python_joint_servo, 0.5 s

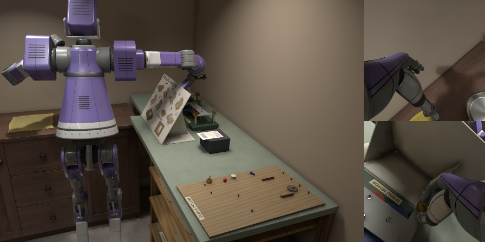R joints 105 84 -115 64 129 -93 -134, 279 -534 109, 1 0 -100, -30 95 0, 23, tips 14 29 123, 24 67 125, 7 66 125, -10 40 61. L joints 68 42 -40 117 44 -99 48, 496 175 245, 0 0 -100, -100 0 0, 96, tips 15 12 123, 21 -106 124, 4 -106 125, -13 -107 122. Torso joints 513. Base. Camera -1440 -176 725, 90 -19 -39, -19 -98 4
right.servo_j([1.825, 1.471, -2.012, 1.119, 2.254, -1.630, -2.347])
right.gripper.move(0.023)
right.move_thumb(0.014, 0.029, 0.123)
right.move_index(0.024, 0.067, 0.125)
right.move_middle(0.007, 0.066, 0.125)
right.move_ring(-0.010, 0.040, 0.061)
left.servo_j([1.195, 0.737, -0.701, 2.037, 0.769, -1.729, 0.829])
left.gripper.move(0.096)
left.move_thumb(0.015, 0.012, 0.123)
left.move_index(0.021, -0.106, 0.124)
left.move_middle(0.004, -0.106, 0.125)
left.move_ring(-0.013, -0.107, 0.122)
torso.move(0.513)
base.move(0.000, 0.000, 0.000)

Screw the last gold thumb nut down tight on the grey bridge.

right.servo_j([1.887, 1.412, -2.104, 1.101, 2.200, -1.689, -2.495])
right.gripper.move(0.004)
right.move_thumb(0.016, 0.042, 0.120)
right.move_index(0.023, 0.059, 0.124)
right.move_middle(0.006, 0.059, 0.123)
right.move_ring(-0.010, 0.040, 0.062)
left.servo_j([1.192, 0.737, -0.701, 2.036, 0.768, -1.728, 0.829])
